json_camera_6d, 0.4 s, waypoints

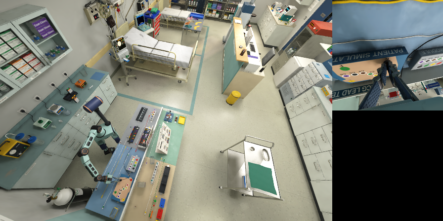R -630 929 1560, 62 46 64, 7 -84 53, 10. Base. Camera 2764, 5 -54 -84
{"arm": {"position": [-0.630, 0.929, 1.560], "rotation": [-0.782, 0.281, 0.556, 0.074, -0.844, 0.532], "gripper": 0.010}, "base": [0.000, 0.000, 0.000]}

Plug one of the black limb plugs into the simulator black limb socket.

{"arm": {"position": [-0.630, 0.934, 1.568], "rotation": [-0.793, 0.271, 0.546, 0.074, -0.846, 0.527], "gripper": 0.000}, "base": [0.000, 0.000, 0.000]}
